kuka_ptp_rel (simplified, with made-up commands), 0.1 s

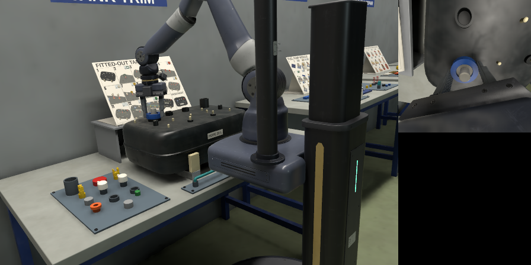R joints -17 35 88 0 58 73, 492 132 210, 0 0 -100, -83 -56 0, 59. Torso joints 495. Base. Camera -521 791 447, 73 -64 -26, -67 -74 -7

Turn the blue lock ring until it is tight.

PTP_REL {A1 -0.04, A2 -0.01, A3 0.04, A4 0.04, A5 -0.02, A6 10.86}
GRIP(49.3)
